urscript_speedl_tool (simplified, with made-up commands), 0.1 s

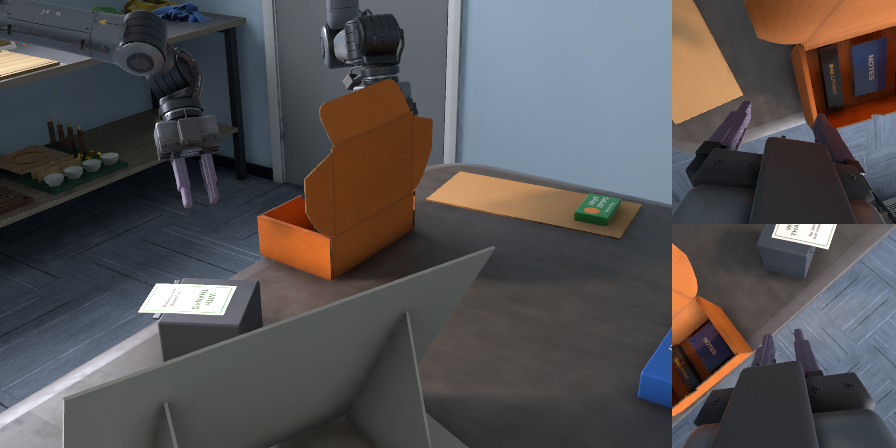R -226 507 1197, 22 79 -57, -93 0 -36, 30. L 80 522 1414, 8 96 -27, -90 -5 -44, 90. Base. Camera 631, -1 42 91, 100 3 0

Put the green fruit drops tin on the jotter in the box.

right: speedl(in_tool([0.000, 0.000, 0.000, 0.00, 0.00, 0.00]), a=5)
right: rq_move(174)
left: speedl(in_tool([0.030, -0.226, 0.005, 0.01, -0.04, 0.62]), a=5)
left: rq_move(33)
set_base([0.000, 0.000, 0.00])
